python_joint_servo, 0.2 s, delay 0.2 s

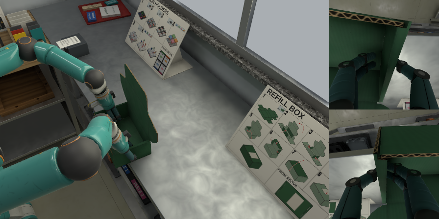R joints 135 53 -121 106 80 -50 0, 572 -128 42, 37 -3 -93, 7 100 0, 5, tips 0 -13 145, 12 9 145, -12 8 146. L joints 110 48 -83 87 81 -76 -26, 599 98 36, 20 3 -98, 2 100 3, 35, tips 0 26 145, 12 -26 146, -12 -26 147. Torso joints 387. Base. Camera 333 -738 948, 37 59 -72, 84 -54 0
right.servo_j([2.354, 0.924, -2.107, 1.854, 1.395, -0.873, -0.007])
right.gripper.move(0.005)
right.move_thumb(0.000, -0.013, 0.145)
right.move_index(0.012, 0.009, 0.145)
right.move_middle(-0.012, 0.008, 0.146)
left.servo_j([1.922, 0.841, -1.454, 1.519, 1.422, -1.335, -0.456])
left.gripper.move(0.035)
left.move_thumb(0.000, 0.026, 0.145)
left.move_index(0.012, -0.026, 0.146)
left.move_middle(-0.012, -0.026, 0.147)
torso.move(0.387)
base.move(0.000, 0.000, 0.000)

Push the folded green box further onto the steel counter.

right.servo_j([2.352, 0.924, -2.107, 1.853, 1.393, -0.871, -0.005])
right.gripper.move(0.000)
right.move_thumb(0.000, -0.003, 0.141)
right.move_index(0.012, 0.005, 0.144)
right.move_middle(-0.012, -0.003, 0.141)
left.servo_j([1.914, 0.895, -1.460, 1.642, 1.333, -1.291, -0.395])
left.gripper.move(0.025)
left.move_thumb(0.000, 0.021, 0.145)
left.move_index(0.012, -0.021, 0.146)
left.move_middle(-0.012, -0.020, 0.147)
